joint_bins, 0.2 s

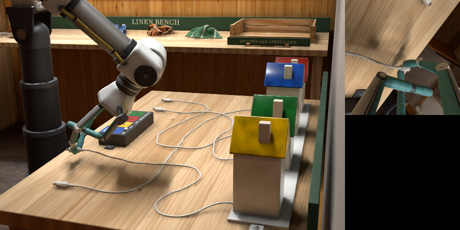R joints 77 55 -124 76 -74 84 15, 304 -386 35, -64 -1 -77, -77 -1 64, 37, tips 0 53 154, 10 1 197, -10 2 197. Torso joints 530. Base. Camera 773 -1352 446, -22 93 -30, 97 22 -3

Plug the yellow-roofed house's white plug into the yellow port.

135 147 133 147 124 119 116 48 128 128 128 128 128 128 128 128 128 128 128 128 128
